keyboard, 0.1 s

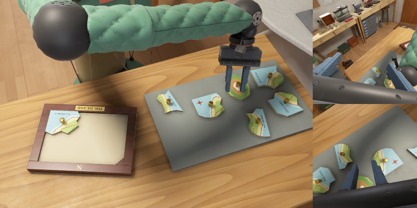R 236 813 604, -3 85 -53, -100 -1 5, 32. L 388 452 693, -22 46 -86, -81 40 43, 110. Camera 913, 0 83 56, 100 0 0

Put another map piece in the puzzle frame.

R> d24 w3 q3
